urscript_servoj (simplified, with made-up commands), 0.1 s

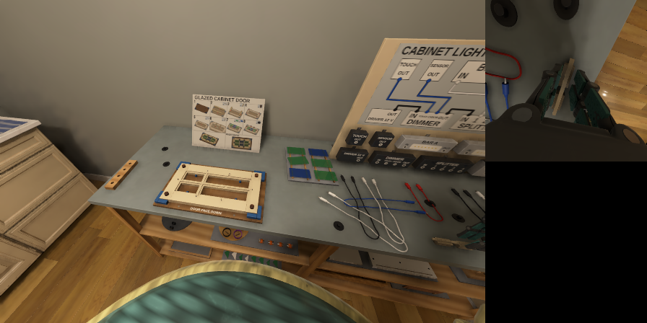R joints 128 7 -47 104 49 -44 3, 587 -650 47, 0 0 -100, -99 -15 0, 24. Torso joints 625. Base. Camera 129 26 618, 69 23 -68, 32 -95 0
servoj([2.2395, 0.1307, -0.8241, 1.8188, 0.8582, -0.7629, 0.0575])
rq_move(199)
set_torso([0.625])
set_base([0.000, 0.000, 0.0000])

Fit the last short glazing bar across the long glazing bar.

servoj([2.2311, 0.1403, -0.8127, 1.8200, 0.8646, -0.7449, 0.0515])
set_base([0.000, 0.000, -0.0003])
